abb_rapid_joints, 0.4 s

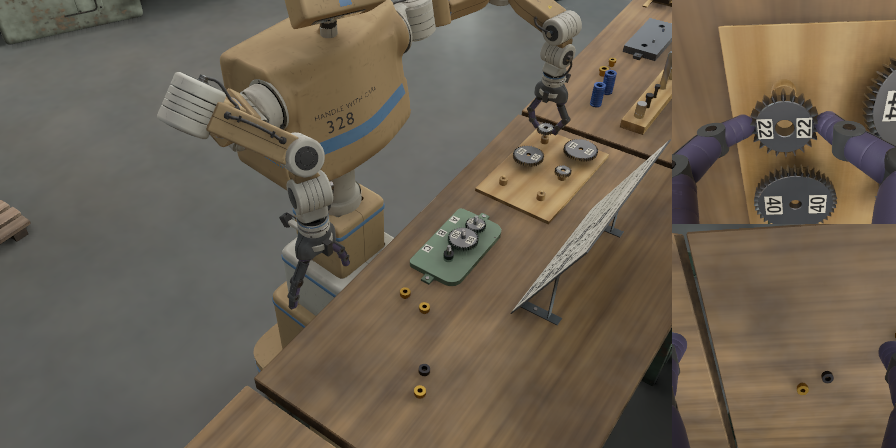R joints -27 141 22 126 -50 25 68, 315 -354 237, 0 0 -100, 0 100 0, 126, tips 0 -74 146, 0 74 147. L joints 103 84 -122 93 -70 0 -77, 270 570 69, 1 0 -100, 100 8 1, 40, tips 0 29 145, 0 -28 146. Torso joints 554. Base. Camera 1055 -968 1308, -54 49 -69, 71 70 -6
T_ROB_R: MoveAbsJ [-27.3,141.0,22.2,126.1,-49.7,25.1,68.3], vmax, fine, tool0;
T_ROB_R: g_MoveTo 126.1;
T_ROB_R: Set_thumb [0.0,-74.4,146.1];
T_ROB_R: Set_index [0.0,73.6,146.7];
T_ROB_L: MoveAbsJ [102.9,84.5,-121.8,93.4,-69.9,-0.3,-77.1], vmax, fine, tool0;
T_ROB_L: g_MoveTo 40.0;
T_ROB_L: Set_thumb [0.0,29.1,145.3];
T_ROB_L: Set_index [0.0,-27.5,146.1];
Set_torso [553.8];
Set_base [0.0,0.0,0.0];

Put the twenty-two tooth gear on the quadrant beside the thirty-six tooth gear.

T_ROB_R: MoveAbsJ [-27.4,141.0,22.2,126.0,-49.7,25.1,68.3], vmax, fine, tool0;
T_ROB_L: MoveAbsJ [103.4,79.7,-116.8,109.6,-75.6,-2.9,-56.7], vmax, fine, tool0;
T_ROB_L: g_MoveTo 25.0;
T_ROB_L: Set_thumb [0.0,7.3,138.3];
T_ROB_L: Set_index [0.0,4.4,134.1];
